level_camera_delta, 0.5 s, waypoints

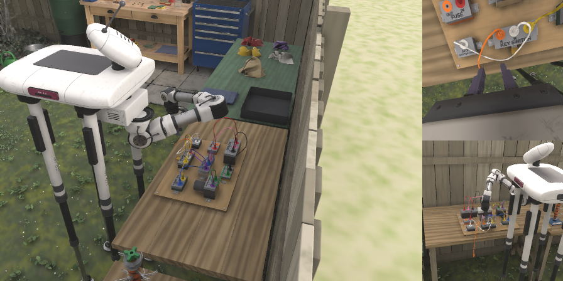R -142 1027 1562, 24 97 -7, -27 0 -96, 34. Base. Camera 1984, 2 57 82, 100 -4 0

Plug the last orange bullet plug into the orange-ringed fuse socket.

R428525601495500480500 B500500500
